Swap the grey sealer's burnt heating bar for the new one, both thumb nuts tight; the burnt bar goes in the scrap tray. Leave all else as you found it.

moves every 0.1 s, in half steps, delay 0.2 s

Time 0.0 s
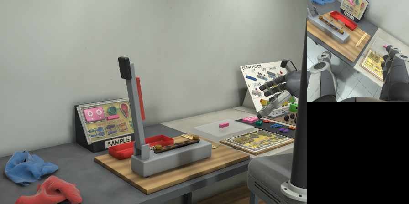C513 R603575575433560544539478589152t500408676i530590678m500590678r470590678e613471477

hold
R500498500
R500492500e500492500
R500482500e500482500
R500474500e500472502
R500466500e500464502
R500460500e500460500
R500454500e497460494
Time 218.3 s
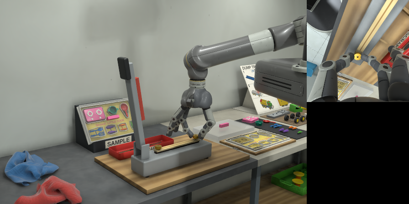C513 R541606578500600500420500560018t500478675i530595676m500519677r470595676e635508571

R502500500500596500500
R502498500500596500500e494472501
R500500500500598502500
R500502500500598502500
R502500498500596500500e492476501
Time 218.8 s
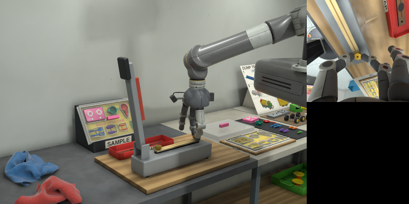C513 R541606578500600500501500600018t500478675i530595676m500519677r470595676e632499572

R500500498498596500500
R500500500498598500500e486470500
R500500498500600500500e484468501
R500500498500602500500
R500500498500602500500e482468499
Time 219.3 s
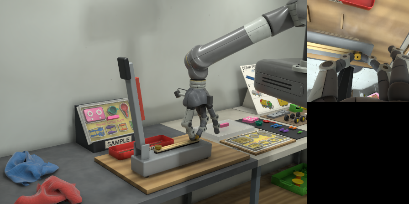C513 R541606578500600500582500557018t500478675i530595676m500519677r470595676e628491572

R500500498500602500500
R500500498500600500500e477468498
R498500500500600500500
R498500500500600500500e475466496
R498500500500602500500e477470496
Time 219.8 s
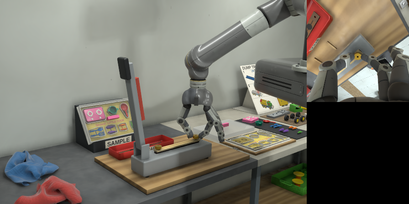C513 R541606578500600500589500454018t500478675i530595676m500519677r470595676e622481572

R498500500500602500500
R498500500500600500500e470466493
R498500500500600500500
R498500500500600500500e468468491
R500500500500602500500
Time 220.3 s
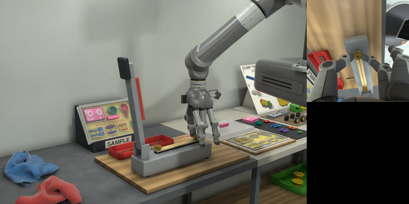C513 R541606578500600500521500402018t500478675i530595676m500519677r470595676e615471570

R500500500500602500500e468472489
R498500500500600500500
R500500502500600500500
R500500502500578500500
R500500502500536500500
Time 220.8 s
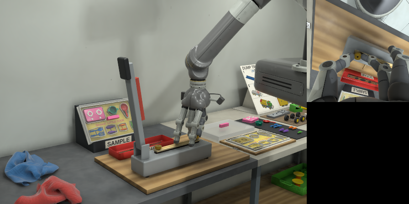C513 R541606578500600501430500428018t500478675i530595676m500519677r470595676e605462566

hold
hold
R500500500500492498500t500506498m500489496
R500500500500486498500t500502500m500496499
R500502502498478500500t500499500m500501500e515514507
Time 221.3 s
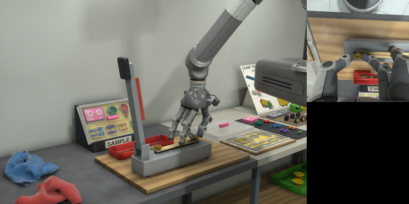C513 R541606578500600501421501439018t500478675i530595676m500519677r470595676e602460565

R500500502498466500500t500498500m500502500
R500500500500436500500t500497500m500503500e531526513
R500502498500406500500t500497500m500502500
R502502500500396502500m500502500
R502500500500398502500i500507497m500502500r500507497e537534512
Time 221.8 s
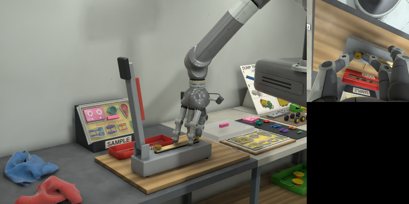C513 R541606578501600500461500408024t500475676i530595676m500522678r470595676e609466568

R500500500500398500500t500499500i500518490m500502500r500516491
R500500500500398500500t500499500i500520488r500517491e530534509
R500500500500398500500i500518488m500501500r500516490e532538509
R500500500500398500500t500499500i500513491m500501500r500514490
R500500500500398502500i500509493r500511491e527534505
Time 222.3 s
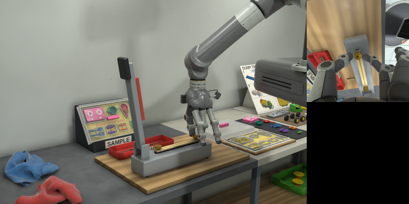C513 R541606578500600500556500417028t500473676i530615665m500525678r470612667e618476571

R500500500500398502500i500505496r500508493e531538505
R500500500500400500500
R500500500500402500500i500502498e519534503
R500500500500402500500r500501499
R500502498500404500500e518532501
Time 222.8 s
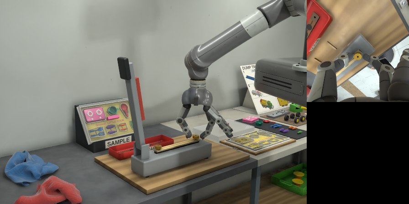C513 R541606578500600500600500500030t500472676i530624657m500525678r470624657e625485572

R500500500500404502500i500503497
R500500500500404502500e522536500
R502500500500402500500
R500502500500402500500e512532498
R500500500500404500500e514534500
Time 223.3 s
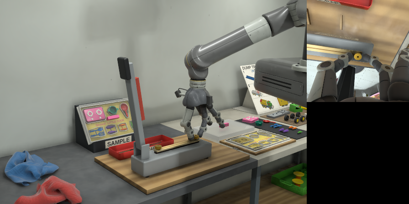C513 R541606578500600499558501581030t500472676i530622659m500525678r470624657e630494572

R500498498500404500500
R500500500500404500500e512528498
R500504498500402500500
R500498500500402500500e511532496
R500498500500404500500
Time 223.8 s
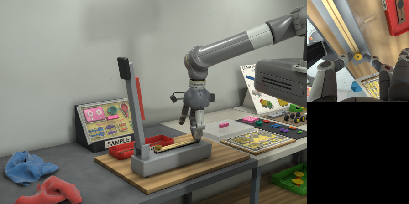C513 R541606578500600499468501595030t500473676i530622659m500525678r470624657e633503572

R502502500500404500500e509532494
R500500500500404500500
R500500500500404500500e507530495
R500500500502410500500
R500500500502444500500
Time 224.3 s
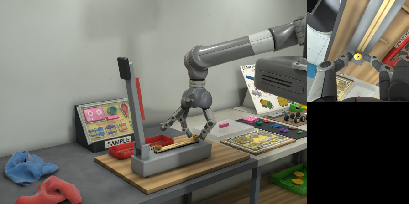C513 R541606578500600499405501530030t500473676i530622659m500525678r470624657e636511570

R500500500500482500500
hold
hold
R500500500500504500500t500504500i500502498m500496500
R500500500500508500500t500505500m500495500
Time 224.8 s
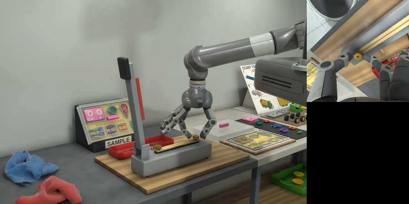C513 R541606578500600500400500506029t500473676i530622659m500525678r470624657e636513570

R500500500500512500500e500502500
R500500500500514500500t500501500
R500500498500522500500t500504499i500501499m500493498r500497503
R500500498500532500500t500508497i500497502m500488495r500494505
R500500500500558500500t500509497i500493505m500486495r500493506e496486503
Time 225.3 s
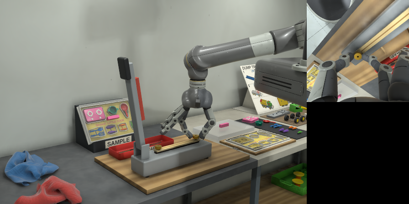C513 R541606578500600500402500519021t500476676i530621660m500521678r470624657e636512570

R500498500500584500500t500510497i500493506r500492506
R500498500500596500500t500509497i500496503r500492506e497472505
R500498500500598500500i500498501r500492506
R500498500500596500500r500492505e494472503
R500498500500596500500i500496502m500487495r500492505
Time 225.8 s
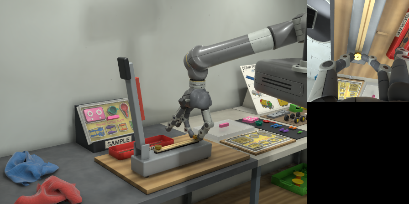C513 R541606578501600500451500587018t500478675i530610669m500520677r470611667e634505571

R500500500500596502500i500494503r500492505e492472503
R500498500500598502500i500493504r500492505e494478503
R500498500500598500500i500493504r500492504
R500500500500596500500i500493503r500493504e488468502
R500498500500596500500
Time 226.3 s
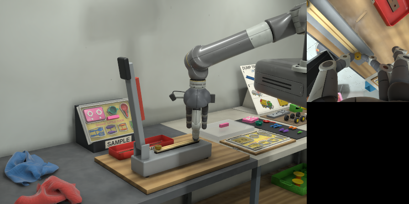C513 R541606578500600500533500595018t500478675i530602673m500519677r470601674e631497572

R500498500500596500500i500496501r500496502e484470501
R500500500500596500500i500497501r500498501
R500498500500596500500e484468499
R500498500500596500500e484470499
R500498500500598500500e484470499
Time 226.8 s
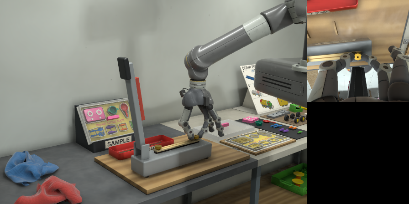C513 R541606578500600500598500521018t500478675i530595676m500520677r470595676e627488572

R500500500500600500500
R500498500500602500500e475464496
R500498500500602500500e479468496
R500498500500600500500
R500498500500600500500e475466494
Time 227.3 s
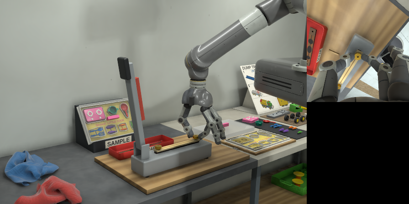C513 R541606578500600500572500431018t500478675i530595676m500520677r470595676e621479571

R500498500500602500500
R500498500500602500500e468466491
R500498500500602498500
R500498500500604500500e468468489
R500498500500604500500
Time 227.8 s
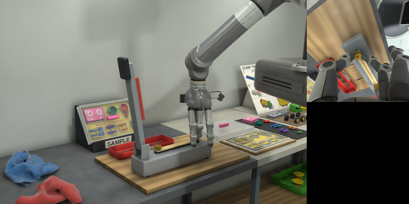C513 R541606578500600500481500402018t500478675i530595676m500520677r470595676e612469569

R500498500500606500500
R498498500500592500500e463472486
R500498500500552500500
hold
hold
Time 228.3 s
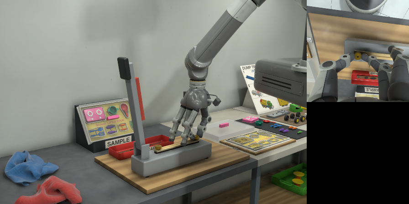C513 R541606578500600501420500440018t500478675i530595676m500520677r470595676e604461566

R500500500500492500500t500508498m500488496r500499500
R500500500500486500500t500503499m500495498
R500498500500478500500t500499500m500501500r500501500
R500500500500466500500t500498500m500502500r500501500
R500500500500436500500t500497500m500503500e526524512
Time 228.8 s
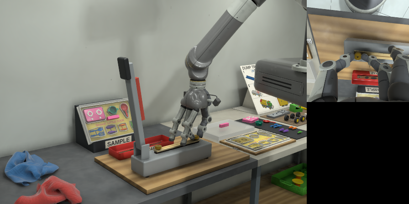C513 R541606578500600501426501432020t500478676i530595676m500521678r470595676e605462566

R500500500500408500500t500497500
R500500500500398500500m500502500e539536514
R500500500500398500500t500498500i500511495r500511494
R500500500500398500500i500520489m500502500r500516491e534536510
R500500500500398500500i500520488r500517490
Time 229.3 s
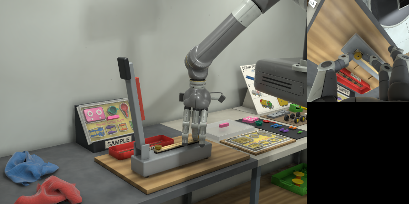C513 R541606578500600500500500400026t500474676i530597675m500524678r470598676e613470569

R502502500500398500500t500499500i500516489r500515490e530538509
R500500500500398500500i500512491r500512491
R500500500500398500500r500509493e527536505
R500500500500398500500i500505496r500506494
R500500498500400500500e525536504
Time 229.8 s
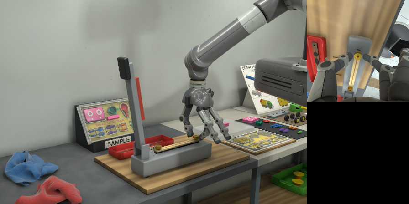C513 R541606578500600500584500445029t500473676i530623659m500525678r470621661e622480572

R500500498500402500500r500504496
R500502500500404500500e523536502
R500500500500404502500r500505496
R500500500500404500500r500505496e520534501
R500500500500404500500
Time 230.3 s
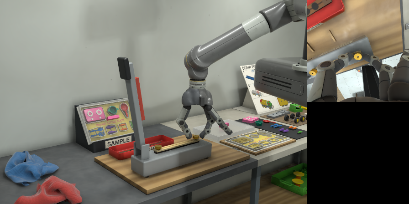C513 R541606578500600500589500546029t500473676i530625657m500525678r470622659e628490572

R500500500500402500500e514530498
R500500500500402500500
R500498500500404500500e514532500
R500500500500404500500
R500502498500404500500e510532498
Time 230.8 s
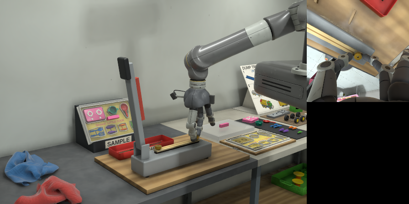C513 R541606578500600500524500597029t500473676i530625657m500525678r470624658e632498572

R500502500500404500500
R502498500500402500500e513528496
R502498500500402500500e507532495
R500502500500404500500
R498504500500404500500e505532495
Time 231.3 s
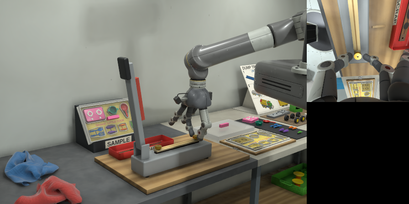C513 R541606578500600500435500576029t500473676i530625657m500525678r470624658e635507571

R500500500500404500500
R502498500500410500500e505528495
R500498500502444500500
hold
R500500500
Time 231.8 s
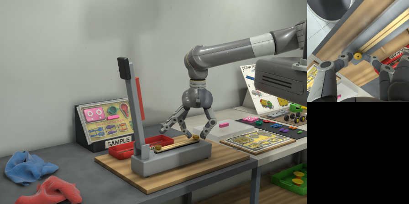C513 R541606578500600500400500505029t500473676i530625657m500525678r470624658e637514570

hold
hold
R500500500500500500500
R498500500500502500500t500505500m500496500
R500500500500506500500
R500500500500510500500m500496500
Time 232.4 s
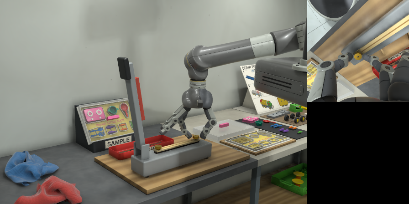C513 R541606578500600500400500506029t500473676i530625657m500525678r470624658e636514570

R500498500500512500500t500501500m500499500r500501499
R500498500500516500500t500503499i500499501m500495499r500499500
R500500500500524500500t500506498i500495504m500490497r500496503
R500500498500546500500t500509497i500491508m500487495r500493506e496490503
R500500498498574500500r500493505
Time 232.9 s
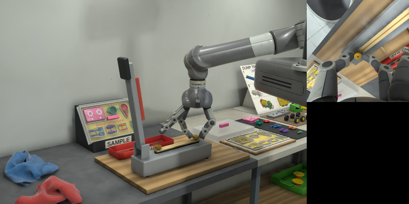C513 R541606578500600500402500521020t500477676i530623659m500520678r470619662e636512570

R500500500498590500500t500510497i500492506m500487496r500495504e497474505
R500500500500596500500i500492506r500495503e492478503
R500498500500598500500i500492506r500494504
R500500500500598500500i500492505e490472504
R500500500500596500500i500496502m500487495r500494504
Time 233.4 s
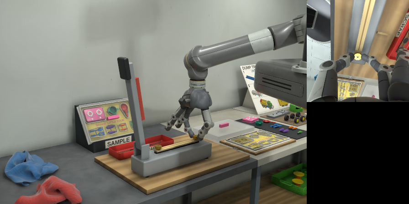C513 R541606578500600500451500587018t500478675i530611668m500520678r470609669e634505571

R500500500500596500500e490470504
R500500500500596500500i500496502e492476503
R500500500500596500500i500494503r500499500
R500500500500598500500e490468502
R500500500500598500500i500495503
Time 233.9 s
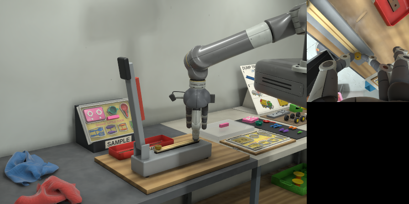C513 R541606578500600500532500595018t500478676i530604672m500519677r470603673e631497572

R500500500500596500500i500495502r500497501e488470500
R500500500500596500500r500496502
R500500500500596500500r500495502e482468499
R500500500500596500500i500498501r500495502e482472499
R500500500500600500500e484472499
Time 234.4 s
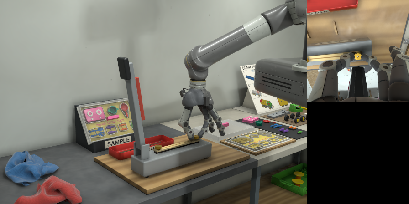C513 R541606578500600500595500530018t500478675i530596676m500520677r470600674e627488572

R500500500500600500500r500497501
R500500500500600500500e475466496
R500498500500602500500e477470496
R500498500500602500500
R500500500500600498500e466464494
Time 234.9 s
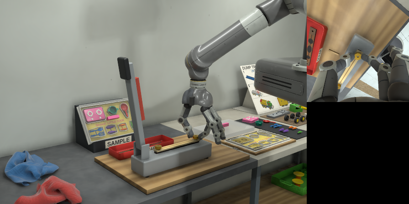C513 R541606578499600500572501431018t500478675i530595676m500520678r470595676e621479571

R500500500500600498500e470468493
R500500500500602500500
R500500500500604500500e468464489
R500500500500604500500
R500500500500606500500e463468488
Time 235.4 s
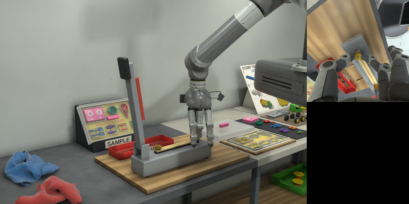C513 R541606578500600500482500402018t500478675i530595676m500520677r470595676e612469569

R500498500500606500500
R500500500500574500500
R500500500500530500500
hold
hold
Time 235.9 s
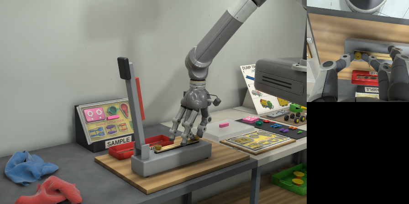C513 R541606578500600501419500441018t500478675i530595676m500520677r470595676e604461566

R500500500500492500500t500505498m500491497
R500500500500486500500t500501500m500498500
R500500500500478500500t500499500m500501500e513512506
R500500500500466500500t500498500m500502500
R500500500500436500500t500497500m500503500
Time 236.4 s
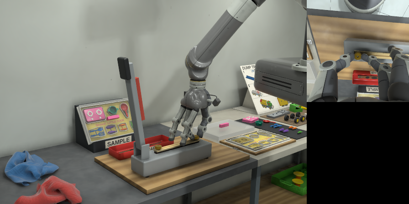C513 R541606578500600501424500435020t500477676i530595676m500520678r470595676e605463567

R500500500500408498500t500497500m500503500e535534514
R500500500500398500500
R500502500500396500500t500498500i500512494r500512494
R500500498500398500500i500517491m500501500r500517491e534536510
R500500500500400500500i500517490r500517490
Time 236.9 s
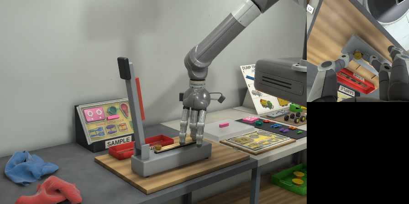C513 R541606578500600500500500400027t500474676i530597676m500524678r470597675e613470570

R500500502500398500500t500499500i500516489m500501500r500516489e530534507
R500500500500398500500i500513490r500513491
R500502498500398500500i500511492r500510493e527536505
R500500500500398500500r500506495
R500500500500400500500i500503497e527538503
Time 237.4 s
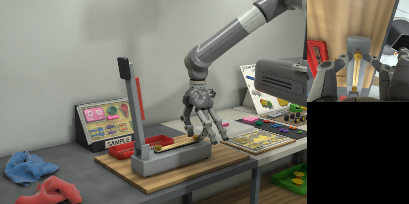C513 R541606578500600500584500445029t500473676i530622660m500525678r470622659e622480572

R500500500500402500500r500502498
R500500500500402500500i500502498r500503497e525536502
R500500500500404500500i500505496
R500502498498404500500e514530500
R500500500498404500500i500502498e516534499
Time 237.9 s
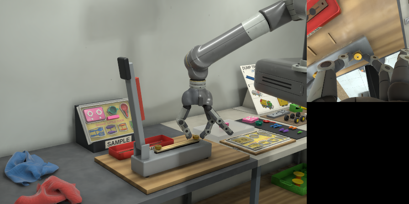C513 R541606578500600500593500537030t500473676i530622659m500525678r470622659e628490572

R500498500500402500500
R500500500500402502500e516532499
R500502500500404500500
R502502500500404500500e512532498
R500500498500402500500
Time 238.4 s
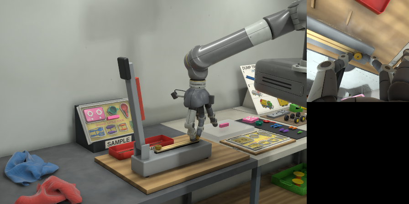C513 R541606578500600499533501594029t500473676i530625657m500525678r470622659e632498572

R500498500500402500500e510534496
R500498500500404500500
R500502500500404500500e511528496
R500500500500404500500e509534494
R500500500500404500500
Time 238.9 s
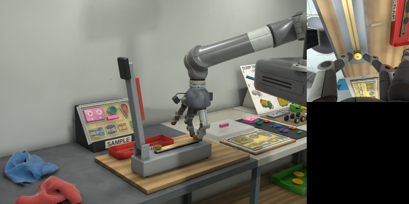C513 R541606578500600500443501582029t500473676i530625657m500525678r470622659e635507571

R500500500500404500500e507528495
R500500500500410500500
R500500500500444500500
hold
hold
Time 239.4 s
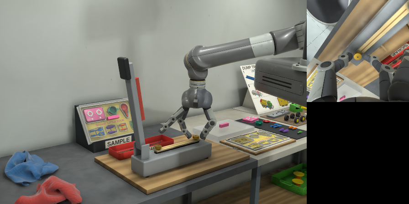C513 R541606578500600500400500506029t500473676i530625657m500525678r470622659e636514570

hold
R500500500500504500500t500505500m500495500r500503498
R500500500500508500500
R500500500500510500500t500505500m500495500
R500500500500514500500t500503499i500499501m500496499r500500499e500500500
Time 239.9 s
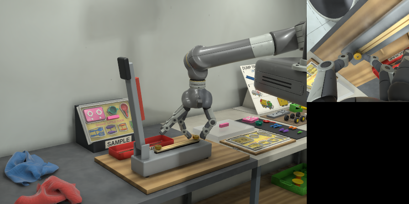C513 R541606578500600500400500508026t500474676i530625657m500523678r470623658e636513570

R500500500500522500500t500505498i500495504m500492497r500496504
R500500500500532500500t500509497i500493506m500487495r500493506
R500500498500558500500t500509497i500492506m500486495r500492506e496488503
R500500498500584500500t500510497i500492506r500492506
R500498500500596500500i500492506r500492506e493470505
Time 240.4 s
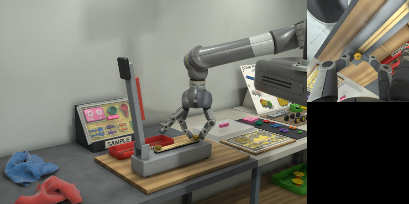C513 R541606578500600500405500531019t500477676i530620661m500520677r470619661e636511570

R500498500500598500500i500492505r500492505e490476504
R500500500500598500500i500492505r500492505
R500500500500596500500i500492505m500486495r500492505e490472504
R500498500500596500500i500492505r500492505
R500498500500596500500i500492505r500492505e490470504
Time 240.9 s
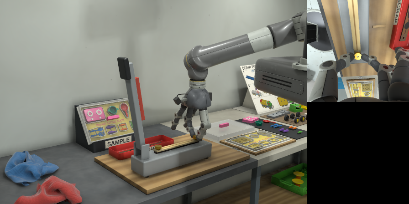C513 R541606578501600500468501595019t500478676i530607670m500520678r470607670e633503572

R500500500500596500500i500493504r500493504e492476503
R500498500500596500500
R498500500500598500500e488468502
R500500500502598500500
R500498500502596500500e490470500
